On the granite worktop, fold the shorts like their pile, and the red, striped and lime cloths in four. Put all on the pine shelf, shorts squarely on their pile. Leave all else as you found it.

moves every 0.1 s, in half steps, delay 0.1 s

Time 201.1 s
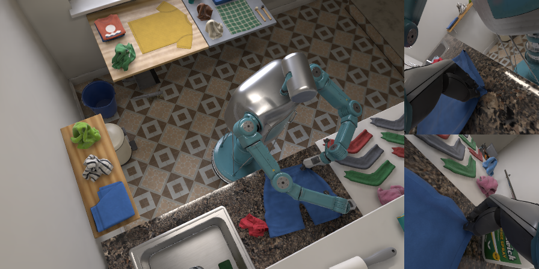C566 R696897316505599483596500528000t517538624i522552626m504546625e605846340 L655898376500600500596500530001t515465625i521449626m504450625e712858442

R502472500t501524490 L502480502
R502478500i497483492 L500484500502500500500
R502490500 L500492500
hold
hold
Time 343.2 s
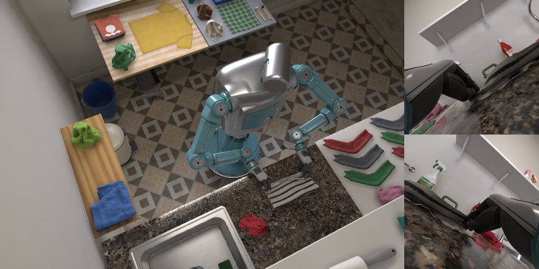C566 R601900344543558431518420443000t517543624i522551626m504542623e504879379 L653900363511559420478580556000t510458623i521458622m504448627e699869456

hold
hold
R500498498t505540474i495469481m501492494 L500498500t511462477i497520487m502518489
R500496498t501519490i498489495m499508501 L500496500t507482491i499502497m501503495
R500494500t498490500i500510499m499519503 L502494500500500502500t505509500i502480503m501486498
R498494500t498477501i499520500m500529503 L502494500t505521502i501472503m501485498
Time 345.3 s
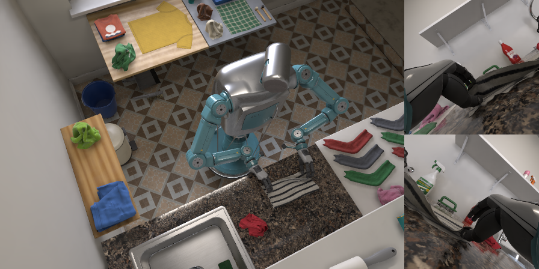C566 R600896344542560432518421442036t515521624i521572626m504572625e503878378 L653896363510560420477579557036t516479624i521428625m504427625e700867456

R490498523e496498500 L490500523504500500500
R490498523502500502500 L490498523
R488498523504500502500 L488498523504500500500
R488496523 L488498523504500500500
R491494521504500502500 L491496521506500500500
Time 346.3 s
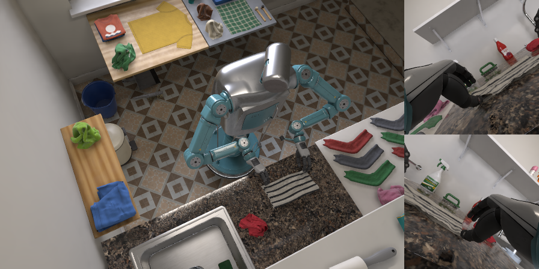C566 R596892355538573443526433431036t515521624i521572626m504572625e501874377 L648893374507573432475567570036t516479624i521428625m504427625e704862458

R500452500527496514500 L498452502530504506500
R502452498525496512500 L498450500530504506500
R502468500518498507500 L500468500520502505500
L500488500
hold
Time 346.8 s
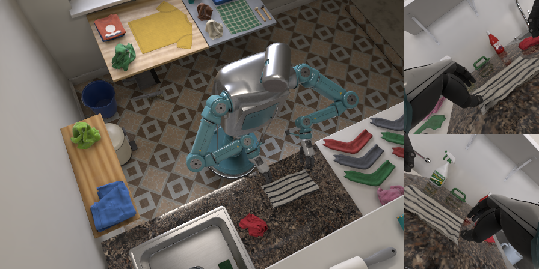C566 R596883355532586459533450420036t515521624i521572626m504572625e504869371 L648883375501586449475550583036t516479624i521428625m504427625e707853454

L500500500
hold
hold
R495490490506496506500t500497500i500503500m500503500 L498484494508512497500t500503500i500496500m500497500
R489480479511490513500t500492500i500508500m500508500 L497468488516522493500t500505500i500494500m500495500
R484474473513488515500 L493460484518526493500i500495500
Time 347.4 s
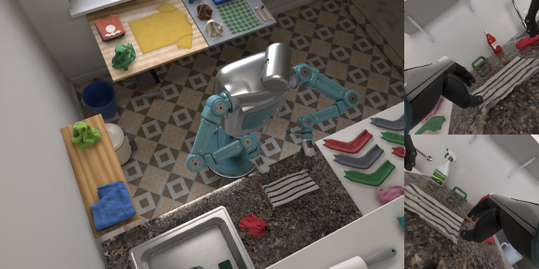C566 R595882354530588463536453419039t515520624i521574626m504574625e503868371 L648881374500588452480547586040t515480624i521426625m504426625e707851454

R480474475515488513500e469444486 L489464481518526493500
R476474474515488513500e465442490 L485470477518528493500
R474474472515488513500 L482474475520528493500
R472476472515488513500 L478480472520526493500
R468476474515488513500 L476484470518526493500e485456461
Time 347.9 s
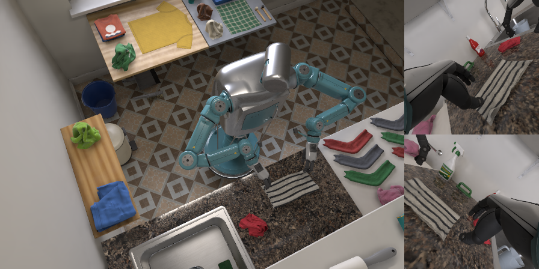C566 R588875347521595479551471419051t515514624i521580626m504580625e494852367 L644873368496595470507530595046t515484624i521422625m504422625e708836448

R465476478513488513500 L474492472516528493500
R465476480511490511500 L474496472515530493500
R465478482507492509500 L472502470512530495500
R461480481505492508500 L470506468510532495500
R457480479505492508500 L464508466508532495500
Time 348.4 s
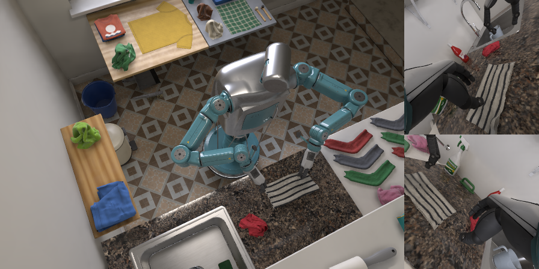C566 R579869342513598489560483422052t515514624i521580626m504580625e486843370 L636873361496599484533516593046t515484624i521422625m504422625e703829439

R453480477505492508500 L460510463506532496500
R449480477506494506500 L457512459506532496500
R447480476506494506500 L455514459506532494500
R449480477505492508500 L453516459506534494500
R451482479505492508500 L453518461506534494500
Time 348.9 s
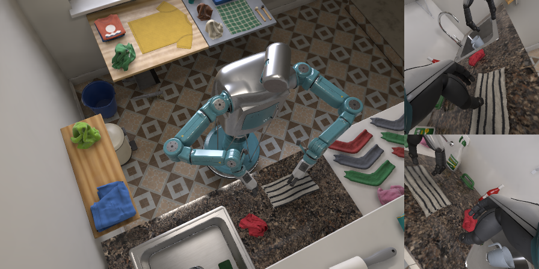C566 R566864337507600494566491425052t515514624i521580626m504580625e478837376 L625876351497600492559509580046t515484624i521422625m504422625e692829426

R455484479505492508500 L454518461506532494500
R459486481506492506500 L458516465506532494500
R465488484505492508500 L462516469508532495500
R471490488505494508500 L464518472506532496500
R469488488 L456528467504530496500e428518463
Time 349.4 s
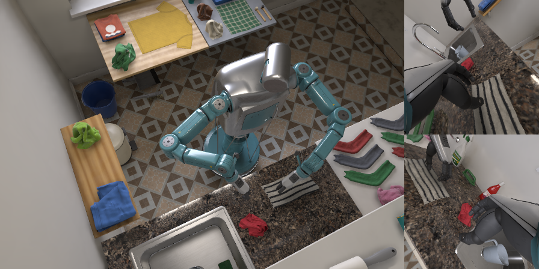C566 R556861333501600499571499430052t515514624i521580626m504580625e475834378 L615880343499600499578501562046t515484624i521422625m504422625e680832416

R463486487 L448538462500526498500e418524462
R460488491 L444552462500526498500e406528466
R468490496 L452556469498526500500
R484494499500498500500 L471538482498518500500
R494498500
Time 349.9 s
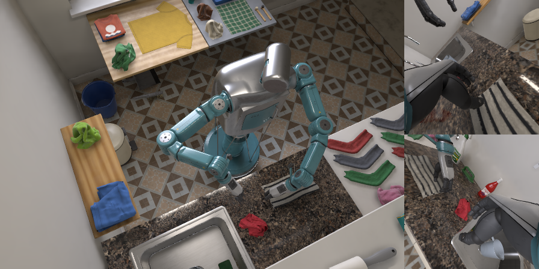C566 R547858331500600500572500430052t515514624i521580626m504580625e471832382 L602892335500600500591500541046t515484624i521422625m504422625e656840406

L502502498
hold
hold
hold
L500510500
L500522502
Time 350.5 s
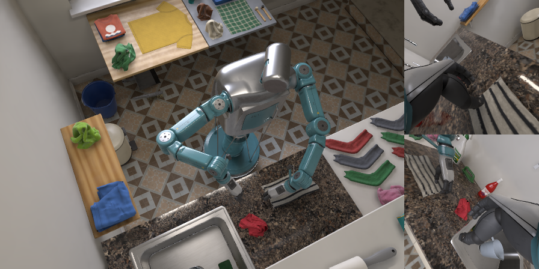C566 R547858331500600500572500431052t515514624i521580626m504580625e471832382 L603892335500600500591500540046t515484624i521422625m504422625e655840406

L500530502
L502530502
L502528502
L502526504
L500516502
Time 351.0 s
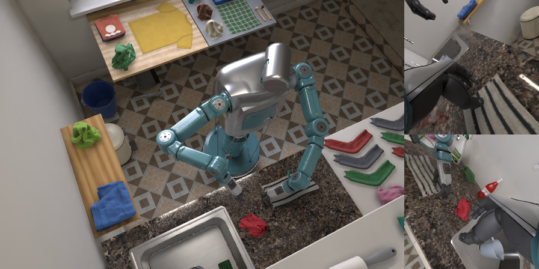C566 R547858331500600500572500431052t515514624i521580626m504580625e471832382 L603898335500600500591500540046t515484624i521422625m504422625e655844407

L500506500
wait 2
L500500500
L500504500
L500506500
L500506500
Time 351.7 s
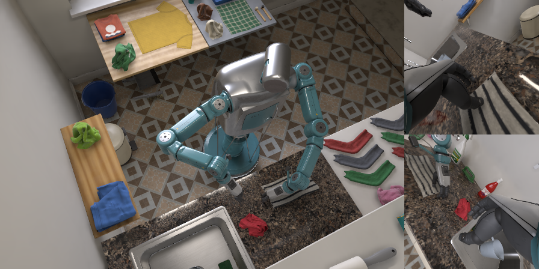C566 R547858331500600500572500431052t515514624i521580626m504580625e471832382 L603901335500600500591500541046t515484624i521422625m504422625e655845407

L500506500
L500508500
L500508500
L500506500
L500506500
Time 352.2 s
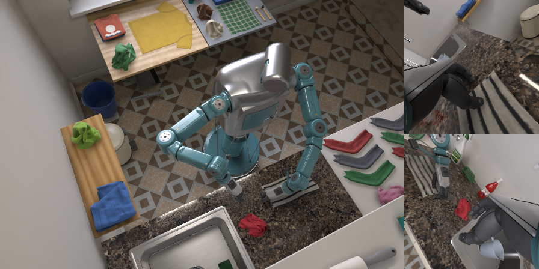C566 R547858331500600500572500431052t515514624i521580626m504580625e471832382 L603903335500600500591500541047t515484624i521422625m504422625e654846407

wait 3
L502506502t500495500i500505500m500505500
L504506502500500502500
L506506502i500505500m500505500
L506506502t500496500i500505500m500505500
L506508502500500502500t500496500i500505500m500504500
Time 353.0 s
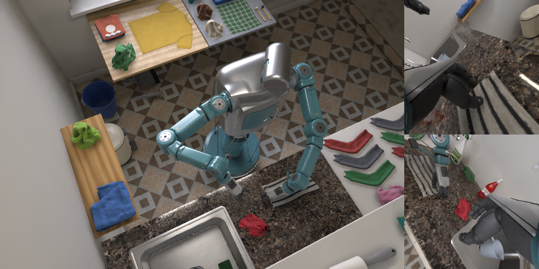C566 R547858331500600500572500431052t515514624i521580626m504580625e471832382 L603903336500600500591500541038t515481624i521428625m504428625e655846407

L506508502i500505500m500505500
L508506503t500496500i500505500m500504500
L508508503i500505500m500505500
L506508502t500497500i500505500m500505500
L506506504t500497500i500505500m500505500
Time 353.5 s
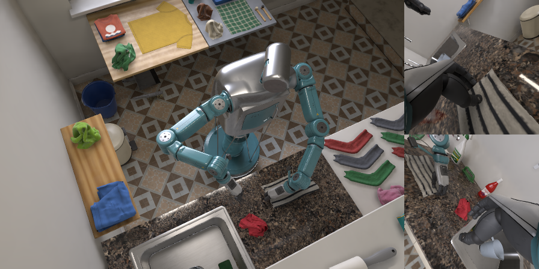C566 R547858331500600500572500431052t515514624i521580626m504580625e471832382 L605903336499600499591501541025t515476624i521436625m504435625e657846408

L508508505i500505500m500505500
L508508503t500497501i500505500m500505500
L506508502t500498501i500505500m500505500
L508508503t500497501i500506500m500505500
L508508503t500496500i500506500m500505500
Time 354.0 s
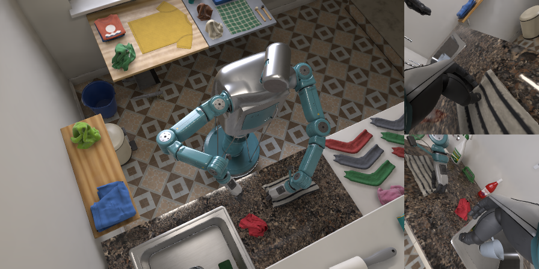C566 R547858331500600500572500431052t515514624i521580626m504580625e471832382 L606902337499600499591501541014t515471624i521442626m504442625e658847408

L508510505t500495500i500506500m500505500
L506508502t500495500i500506499m500505500
Lt500496500i500506498m500505500
Lt500495500m500506499
Lt501491498i499507498m500504498
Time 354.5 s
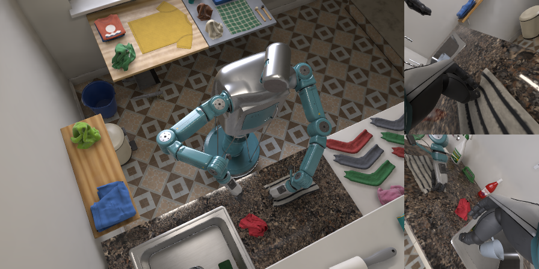C566 R547858331500600500572500431052t515514624i521580626m504580625e471832382 L607902337499600499591501541002t515467625i522450625m504449626e660847409

Lt503472488i497519491m501510494
Lt506456476i495530483m501516490
Lt507453471i495532480m501518489
hold
Lt507452471i495532480m501518489
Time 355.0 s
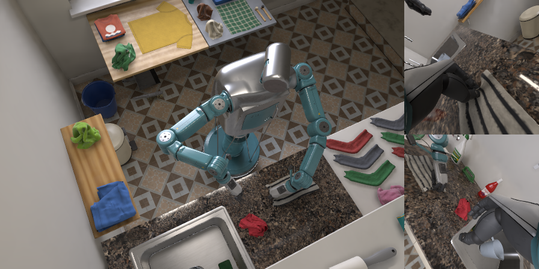C566 R547858331500600500572500431052t515514624i521580626m504580625e471832382 L607902337499600499591501541000t515465625i521451625m505450626e660847409

L504508502i495532479m501519489
L508500505500500502500
L512490505498502504500t507452470
L514480505498502506500
L514474505498500506500
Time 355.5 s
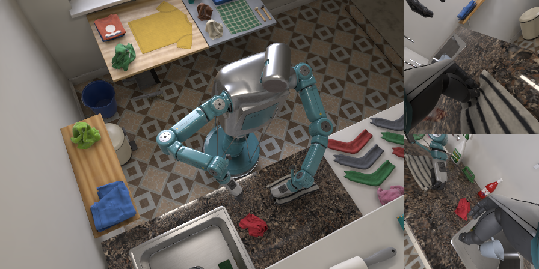C566 R547858331500600500572500431052t515514624i521580626m504580625e471832382 L609901338497600498592504540000t515464624i522451625m504452625e663847410

L514474507498500506500
L514474505498500506500
L514474505498500506500
L512476505498500506500
L510484505500500506500
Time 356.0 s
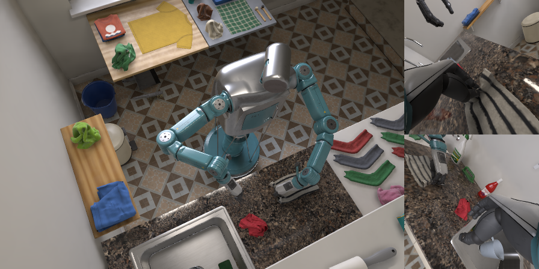C566 R547858331500600500572500431052t515514624i521580626m504580625e471832382 L612894339492600496591509540000t515464624i522451625m504452625e670846412

hold
hold
hold
L508490503498500502500
L518478505496500506500
